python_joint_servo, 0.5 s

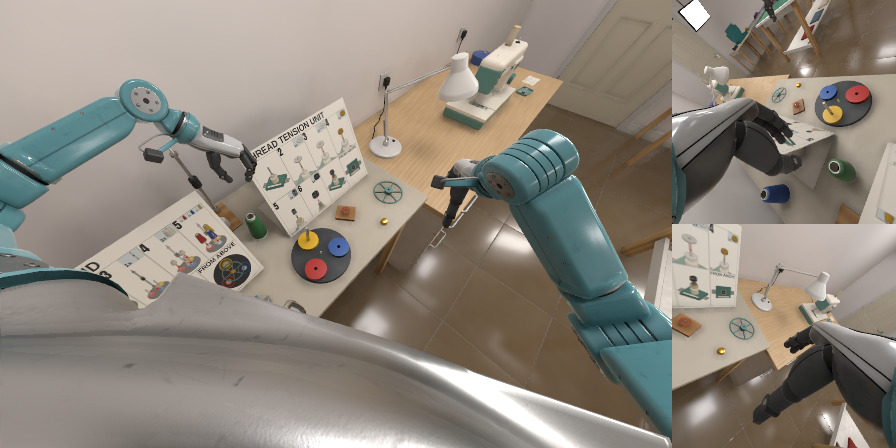R joints 43 24 -44 120 21 -105 51, 456 -123 1143, 0 0 -100, 100 0 0, 96, tips 15 -12 123, 21 106 124, 4 106 125. L joints 23 72 -22 100 97 -66 -44, 408 385 1110, -2 3 -100, -56 83 4, 30, tips 15 -24 125, 24 -69 125, 7 -69 125. Torso joints 489. Base. Head 17 58. Camera 89 21 1532, 51 16 -84, 30 -95 0
right.servo_j([0.755, 0.421, -0.760, 2.089, 0.373, -1.832, 0.887])
right.gripper.move(0.096)
right.move_thumb(0.015, -0.012, 0.123)
right.move_index(0.021, 0.106, 0.124)
right.move_middle(0.004, 0.106, 0.125)
left.servo_j([0.396, 1.265, -0.389, 1.747, 1.695, -1.159, -0.766])
left.gripper.move(0.030)
left.move_thumb(0.015, -0.024, 0.125)
left.move_index(0.024, -0.069, 0.125)
left.move_middle(0.007, -0.069, 0.125)
torso.move(0.489)
base.move(0.000, 0.000, 0.000)
head.move(0.303, 1.004)

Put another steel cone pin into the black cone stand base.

left.servo_j([0.099, 1.256, -0.233, 1.379, 2.026, -1.069, -1.325])
left.move_thumb(0.016, -0.024, 0.125)
